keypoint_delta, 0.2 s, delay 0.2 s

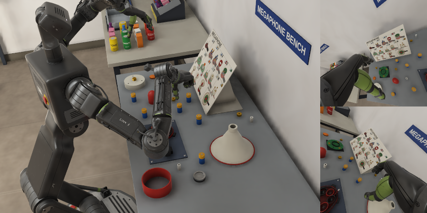R 21 908 1342, 10 98 15, 59 -18 79, 69, tips 15 4 125, 23 86 125, 6 90 125, -10 40 66, -21 39 60. L -155 732 1591, 0 100 0, -84 0 -54, 96, tips 15 12 123, 21 -106 124, 4 -106 125, -13 -107 122, -28 -104 102. Base. Camera 1163, -5 59 80, 100 8 0

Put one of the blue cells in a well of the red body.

R556596564496492489471516459t500510500i500490500m500487500r500500500l500500500 L500500500500500501501500500
